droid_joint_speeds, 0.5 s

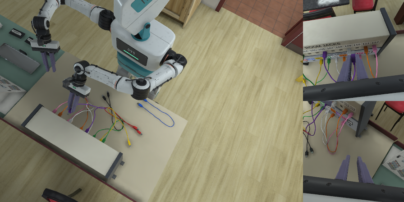R joints 111 87 -93 118 100 -75 -1, 445 -344 1029, 42 27 -87, 55 -84 0, 24. L joints 108 -8 -99 77 72 -83 92, 560 -99 1022, 62 6 -78, 9 -100 0, 14. Torso joints 336. Base. Camera 711 346 2099, -38 -10 -92, -54 83 13

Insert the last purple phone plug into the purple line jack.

[0.00, 0.00, 0.00, 0.00, 0.00, 0.00, 0.00, 0.81, -0.24, -0.06, -0.25, -0.03, -0.19, 0.22, 0.14, 1.00, 0.000, 0.000, 0.000, 0.000]
